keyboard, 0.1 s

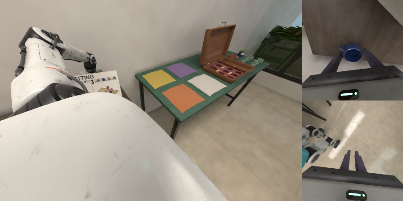R 406 359 -271, 0 100 -1, 88 0 -47, 18. L -450 503 656, -26 95 18, -59 -1 -81, 86. Base. Head 54 46. Camera 1368, 0 72 70, 100 0 0

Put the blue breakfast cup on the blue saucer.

L> x6
